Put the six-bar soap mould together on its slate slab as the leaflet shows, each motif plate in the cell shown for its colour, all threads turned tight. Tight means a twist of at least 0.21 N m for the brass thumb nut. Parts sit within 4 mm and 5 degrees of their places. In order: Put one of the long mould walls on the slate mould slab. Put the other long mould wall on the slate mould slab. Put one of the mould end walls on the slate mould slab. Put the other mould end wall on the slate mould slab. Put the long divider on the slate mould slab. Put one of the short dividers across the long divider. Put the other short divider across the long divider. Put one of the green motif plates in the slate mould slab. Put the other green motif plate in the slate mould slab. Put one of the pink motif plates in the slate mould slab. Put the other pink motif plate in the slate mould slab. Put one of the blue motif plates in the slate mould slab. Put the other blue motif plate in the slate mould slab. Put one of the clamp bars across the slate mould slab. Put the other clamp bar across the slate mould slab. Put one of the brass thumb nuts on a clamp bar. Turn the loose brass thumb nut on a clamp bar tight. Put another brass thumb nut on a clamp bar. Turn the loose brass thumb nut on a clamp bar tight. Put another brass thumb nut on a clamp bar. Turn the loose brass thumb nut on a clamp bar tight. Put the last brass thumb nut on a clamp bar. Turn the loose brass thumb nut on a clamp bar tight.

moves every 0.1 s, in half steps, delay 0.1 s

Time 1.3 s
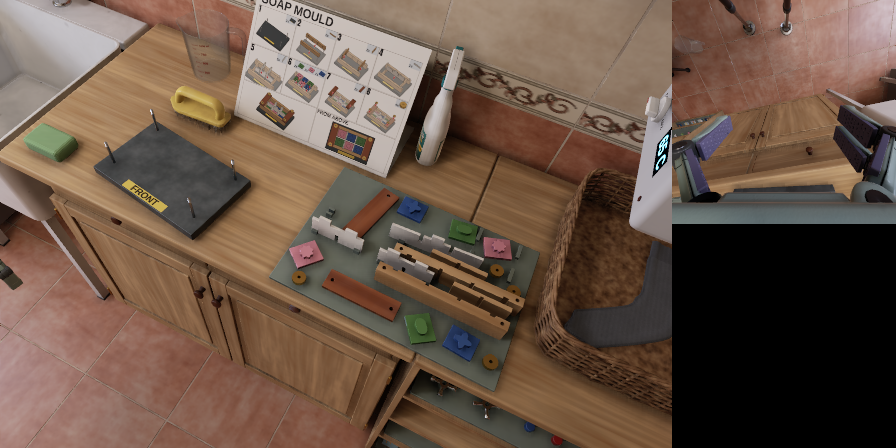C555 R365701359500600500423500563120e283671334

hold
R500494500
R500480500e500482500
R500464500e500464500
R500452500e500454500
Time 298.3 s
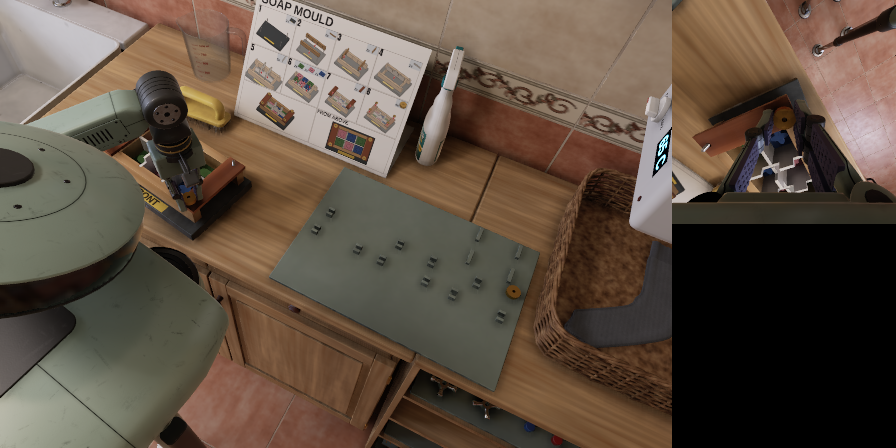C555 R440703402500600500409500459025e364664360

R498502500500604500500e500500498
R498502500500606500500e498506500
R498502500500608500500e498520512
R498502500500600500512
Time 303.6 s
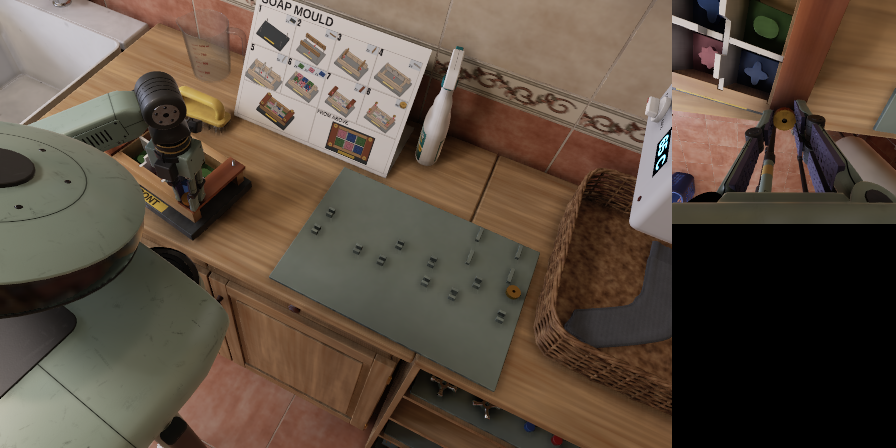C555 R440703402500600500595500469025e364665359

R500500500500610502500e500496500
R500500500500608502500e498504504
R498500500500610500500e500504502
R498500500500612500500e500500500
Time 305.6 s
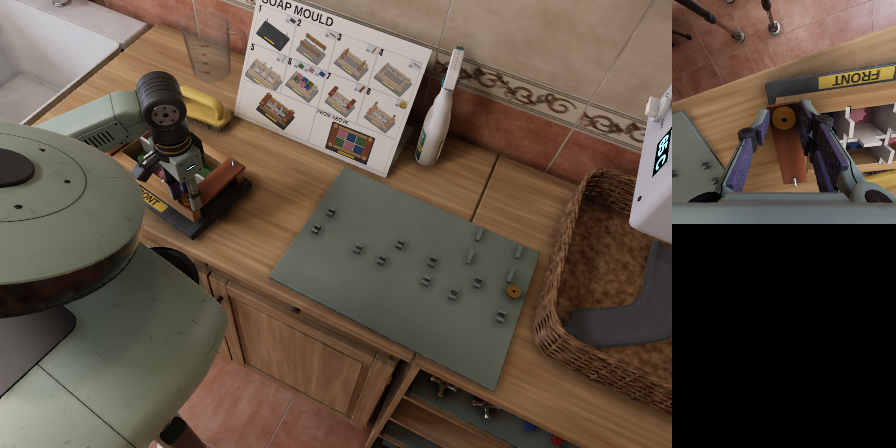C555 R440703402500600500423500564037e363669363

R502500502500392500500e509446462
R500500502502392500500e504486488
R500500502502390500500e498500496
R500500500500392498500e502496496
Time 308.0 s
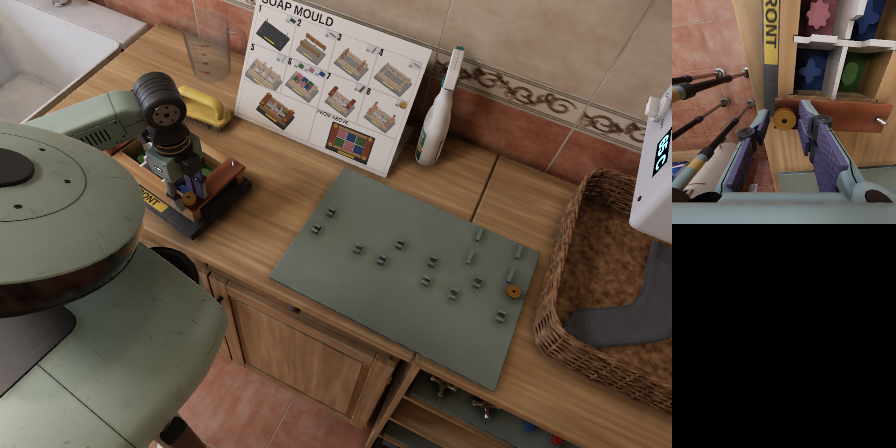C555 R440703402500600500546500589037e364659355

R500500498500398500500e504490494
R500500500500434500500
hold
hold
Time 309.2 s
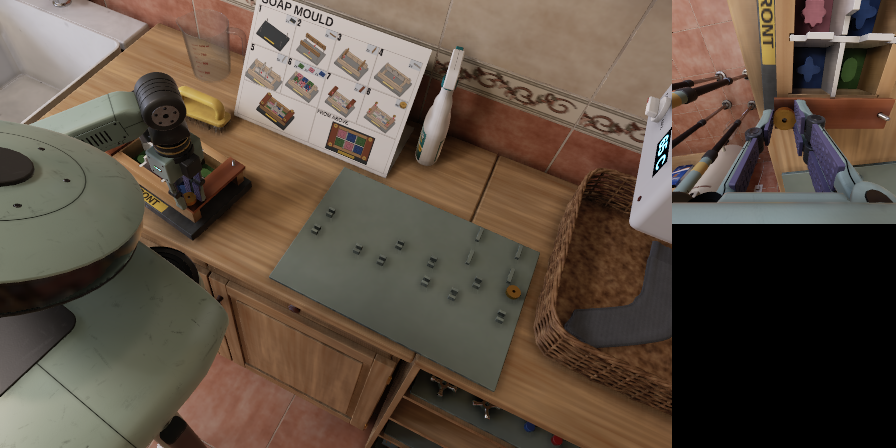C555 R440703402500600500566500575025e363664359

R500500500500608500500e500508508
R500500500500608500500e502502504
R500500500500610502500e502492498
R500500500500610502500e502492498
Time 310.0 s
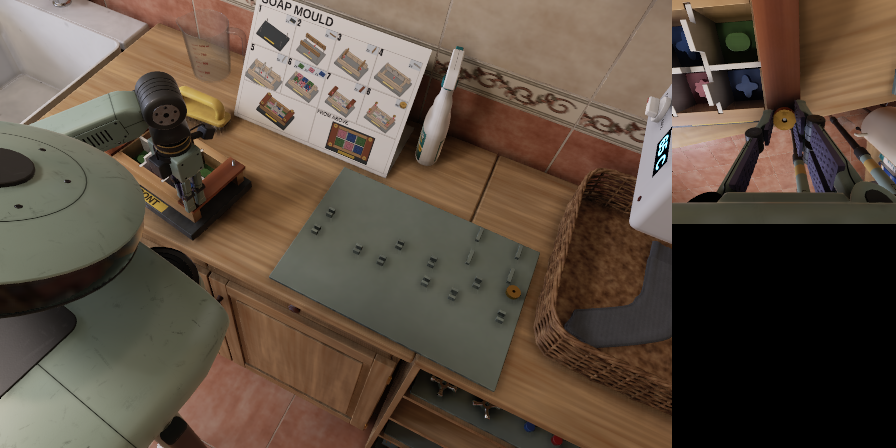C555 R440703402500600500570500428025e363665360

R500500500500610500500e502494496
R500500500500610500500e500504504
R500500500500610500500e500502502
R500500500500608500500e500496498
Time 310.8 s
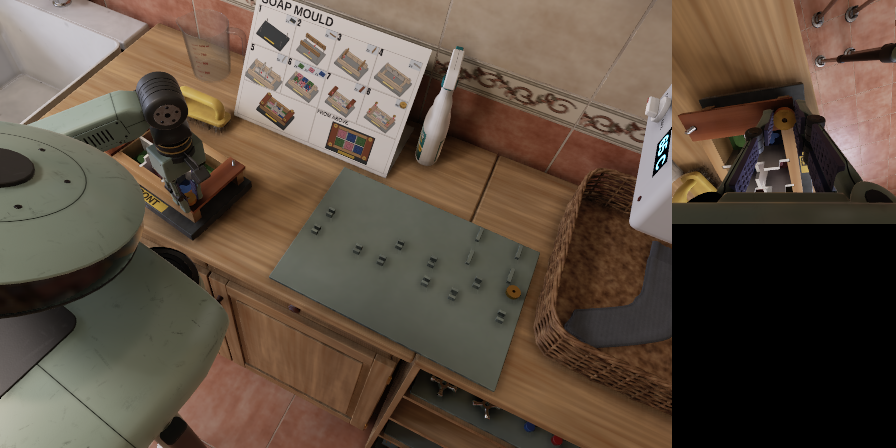C555 R440703402500600500423500437025e364664360

R498500500500612500500e498500498
R498500500500610500500e500496496
R498500500500610500500e498502498
R498500500500612500500e496516508
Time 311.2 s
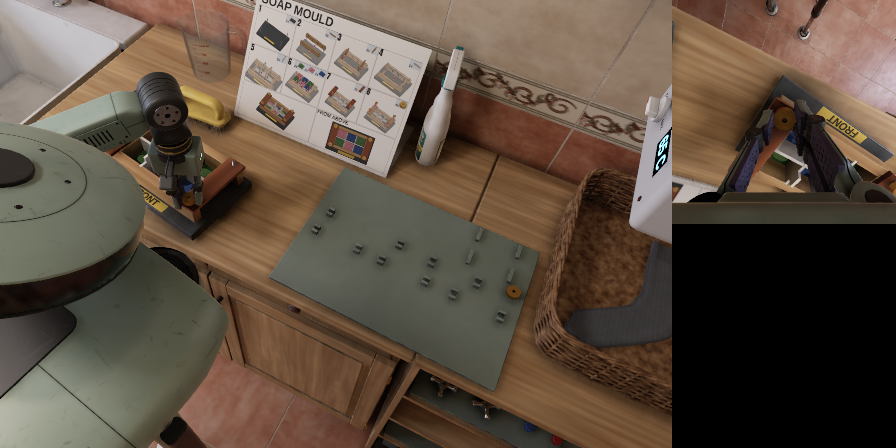C555 R440704402500600500401500513025e364664360

R498500500500600500512
R500500500500564500500
R500500500500512498500e498508502
R500500500500454500500
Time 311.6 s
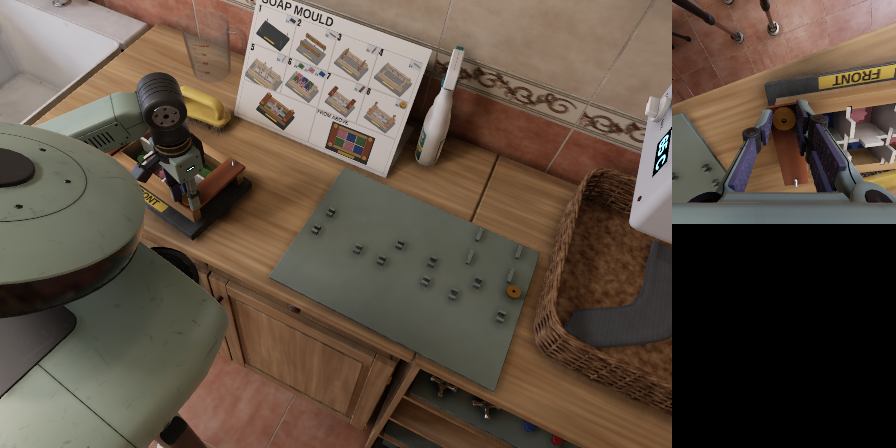C555 R440704402500600500431500573033e363671364

R500500500500412500500e505440456
R500500500500394500500
R500500500500390500500e507456468
R502498500500392500500e502492494
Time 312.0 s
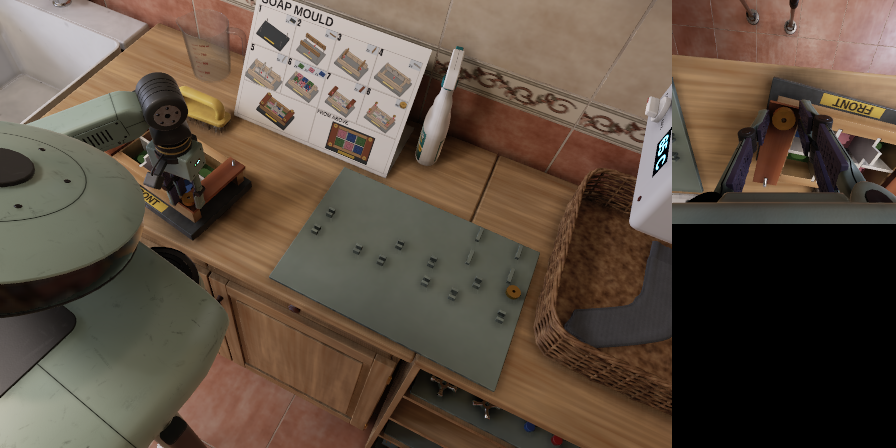C555 R440704402500600500404500527037e364660356

R500500502500388500500e500502502
R500500502500390500500e500498498
R500500500502392500500e500500498
R500500500500390500500e498502500
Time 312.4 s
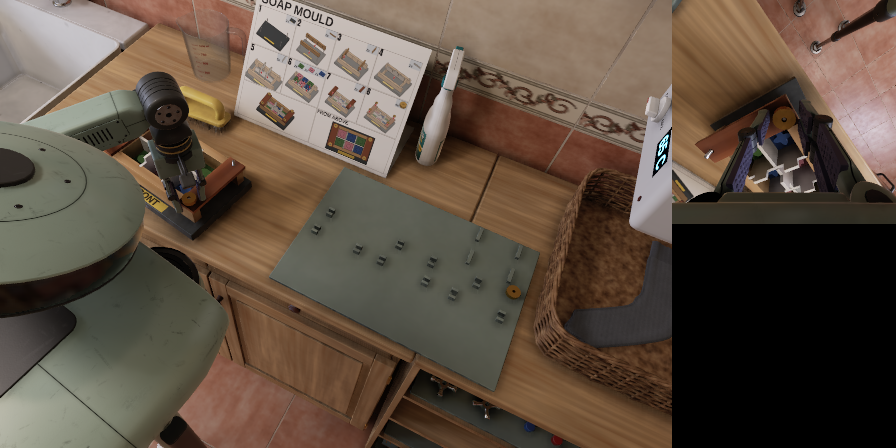C555 R440704402500600500414500448037e365658355

R500500502500390500500e498504502
R500500502500390500500e498508506
R500500500500390500500e498506504
R498500500500390500500e500496496
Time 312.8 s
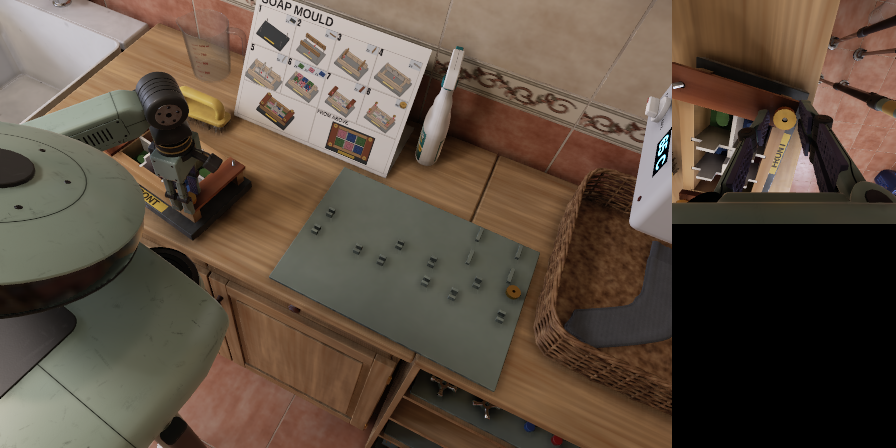C555 R440704402500600500479500402037e365659356

R498500500500392500500e502492492
R500500500500390500500e500498496
R500500500500388500500e498506504
R500500500500388500500e498506502
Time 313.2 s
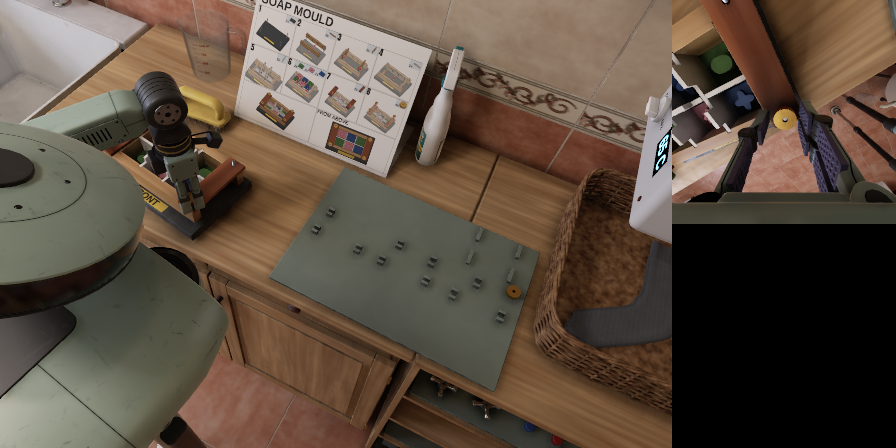C555 R440704402500600500557500418037e365658355

R498500498500390500500e500498494
R498500498500392500500e502498498
R500500500500392500500e500500502
R500500500500392500500e500502502
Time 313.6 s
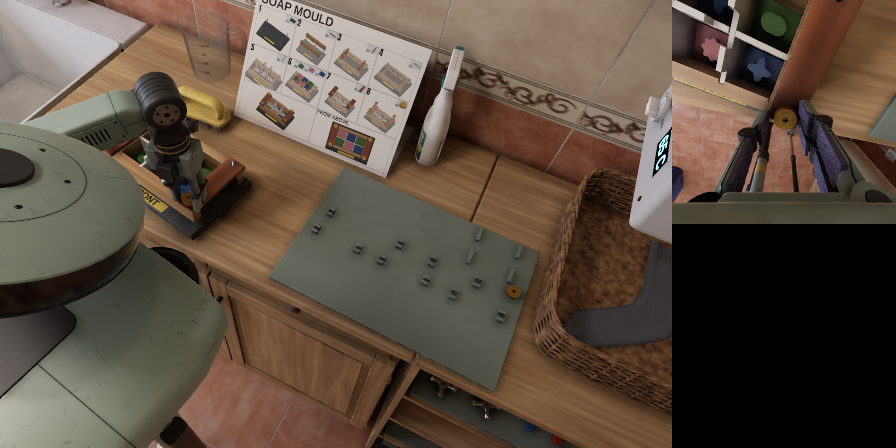C555 R440703402500600500599500487037e364659355

R500500498500392500500e502500500
R500500498500390500500e500506504
R500500500500388500500e502498500
R500500500500392500500e502498502
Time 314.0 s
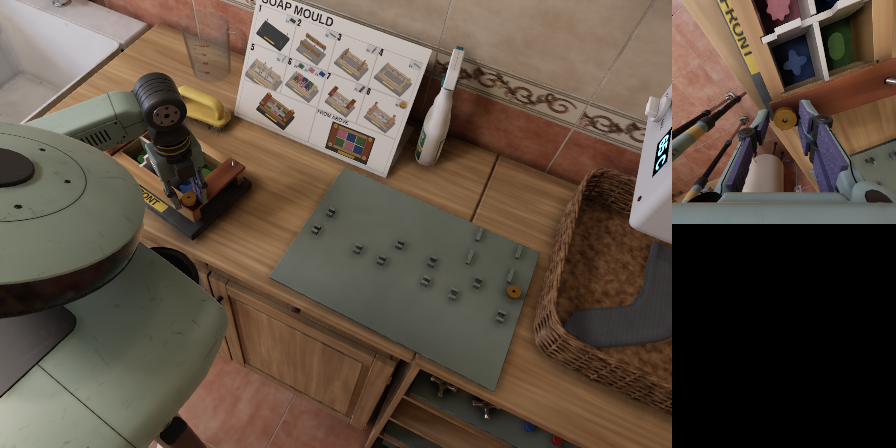C555 R440704402500600500577500564037e364659355

R500500500500392500463e502498500
R502500500500388500500e502496500
R502500500500396500500e502496500
R500500500500436500500e500500502
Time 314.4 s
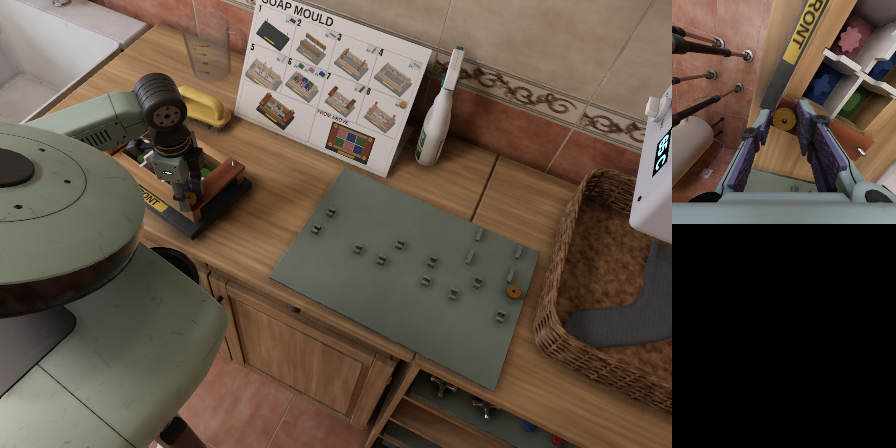C555 R440704402500600500506500600029e365658355

R500500500500478500500
hold
hold
R500500500500546500500e498512508
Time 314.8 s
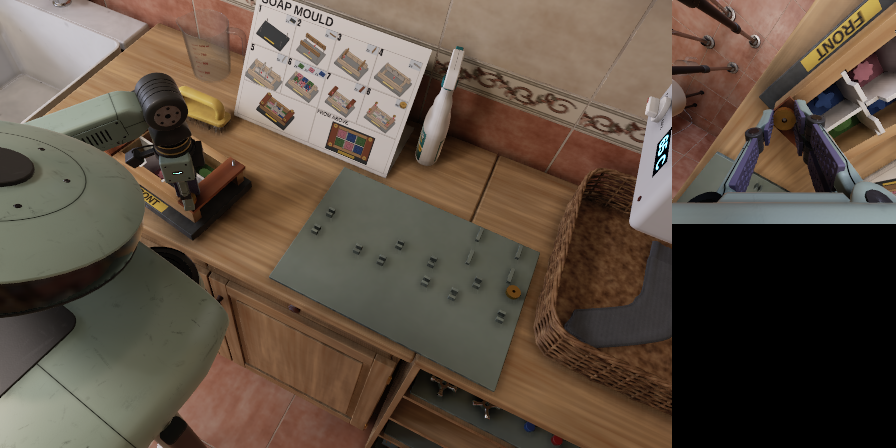C555 R440704402500600500477500597025e365658355

R500500500500592500500e495528518
R500500500500610500500e493540528
R500500500500610500500e495530522
R500500500500608500500e498508506
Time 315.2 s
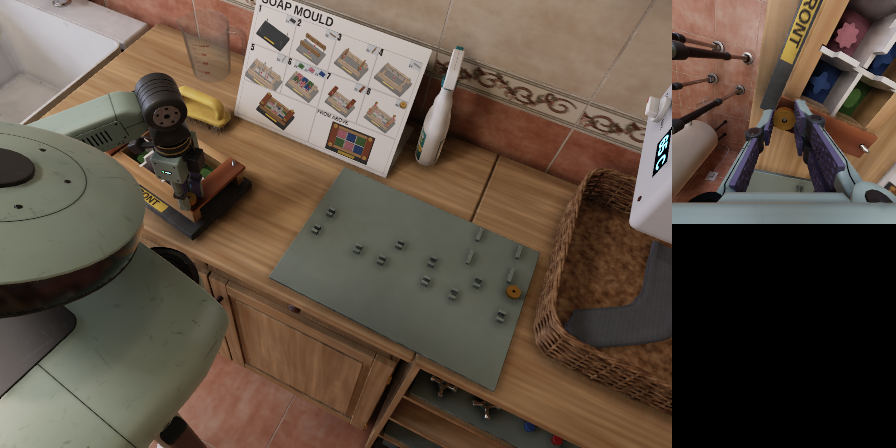C555 R440704402500600500531500595025e364664358

R500500500500610500500e502494496
R500500500500608500500e502494496
R500500500500612500500e500506504
R500500500500610500500e502500502
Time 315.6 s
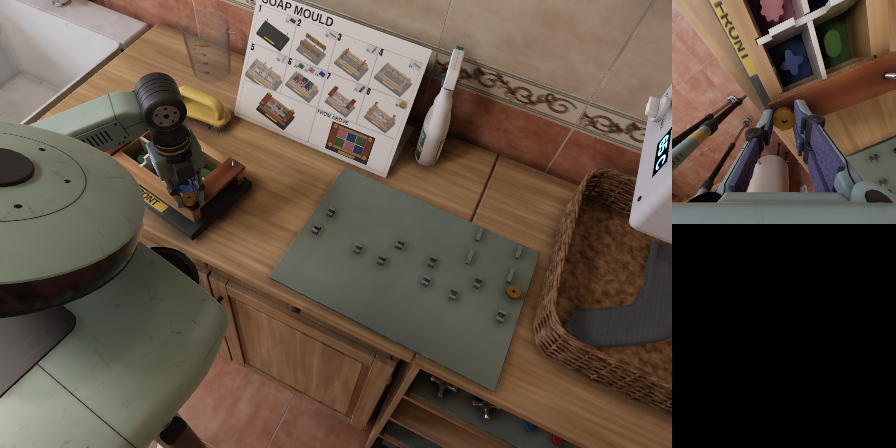C555 R440704402500600500586500551025e363664359

R500500500500608500500e502496498
R500500500500610500500e502496500
R500500500500610500500e500500500
R500500500500610500500e500506506
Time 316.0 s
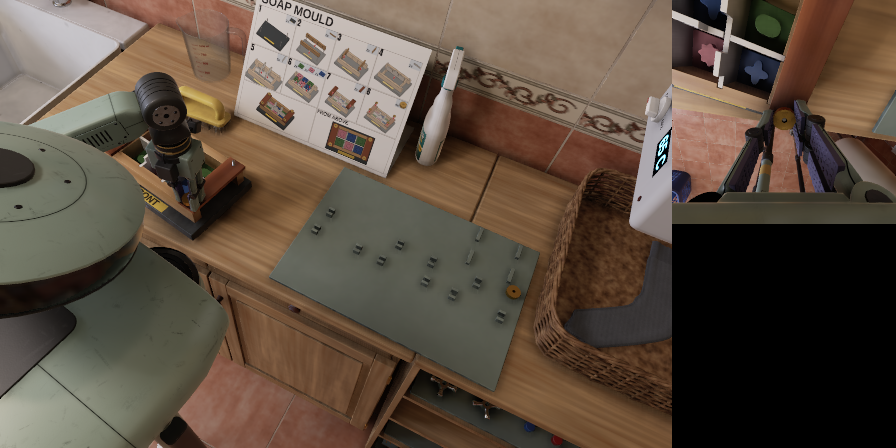C555 R440704402500600500592500462025e363664359

R500500500500612500500e500502502
R500500500500612500500e502498500
R500500500500608500500e502496500
R500500500500610500500e500500500
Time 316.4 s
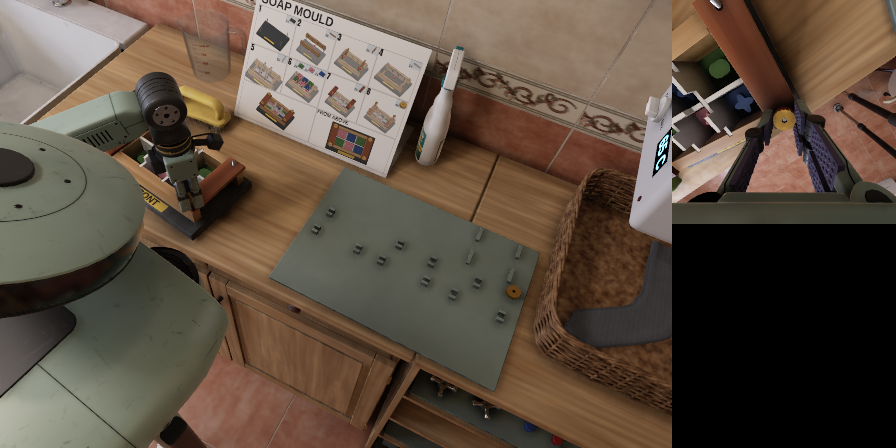C555 R440704402500600500534500406025e364665359

R500500500500610500500e500494496
R500500500500608500500e500498500
R500500500500610500500e500504504
R500500500500610500500e500504504
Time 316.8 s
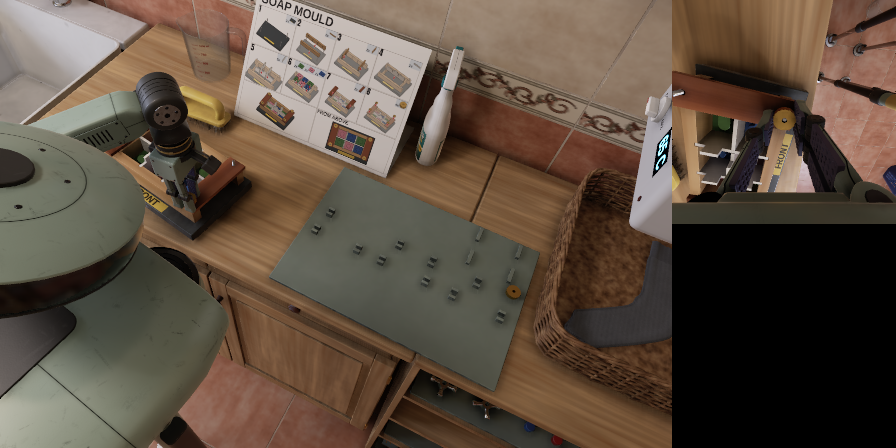C555 R440704402500600500463500407025e364664359

R500500500502612500500e500502500
R500500500502608500500e500494494
R500500500500610500500e498500498
R498500500500610500500e498506502
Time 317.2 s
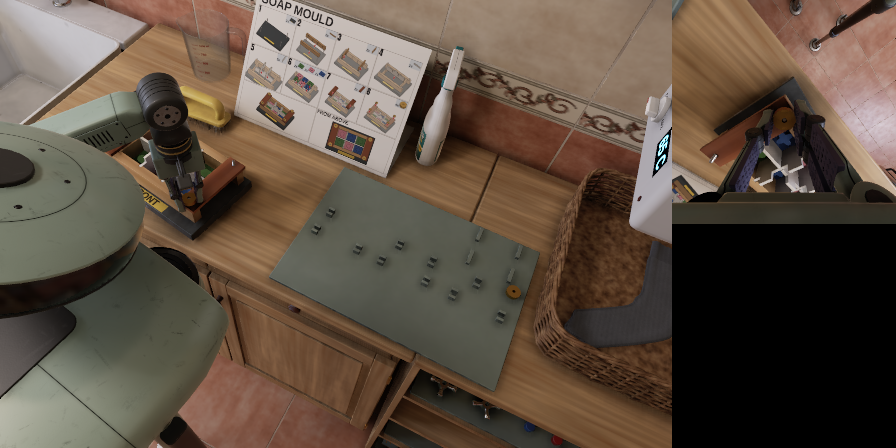C555 R440704402500600500404500473025e364664360

R498500500500612500500e498504500
R500500500500610500500e496522514
R500500500500602500512
R500500500500560500500
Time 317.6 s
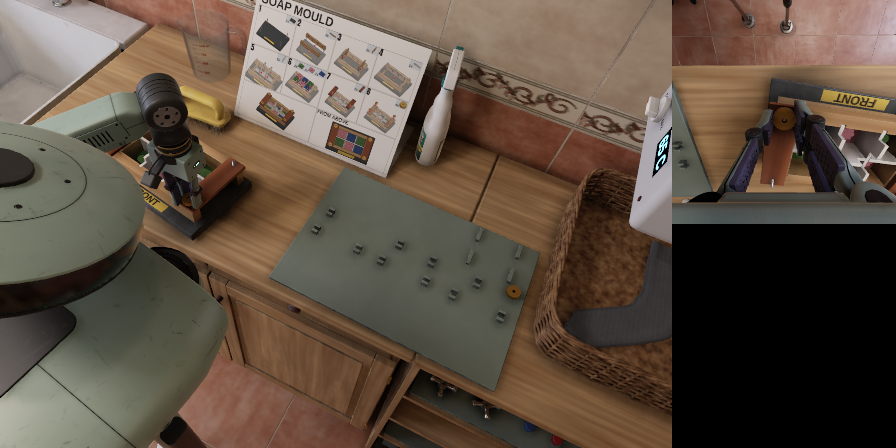C555 R440704402500600500416500554025e363667361

R500500500500510500500
R500500500500456500500e501466476
R500500500500412500500
R500498500500394500500e508430450
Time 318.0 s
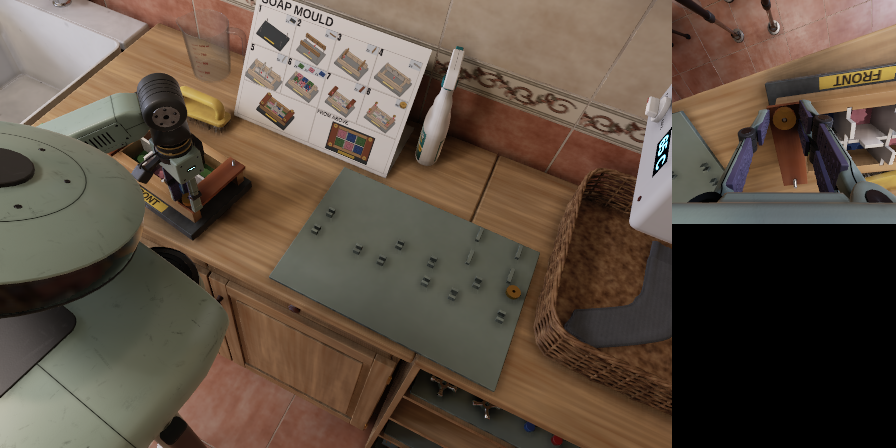C555 R440704402500600500423500564037e363669363

R500500500500392500500e507450462
R500500500500390498500e502486486
R500500502500392498500e500500498
R500500502500392500500e500496496
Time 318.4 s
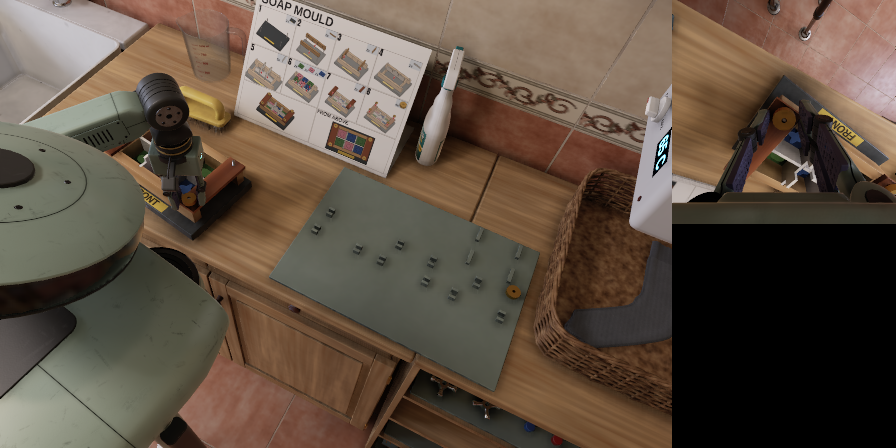C555 R440704402500600500401500488037e365659356

R500500500500388500500e500498498
R500500500500392500500e498508504
R500500502500390500500e498506504
R500500502500390500500e502496498
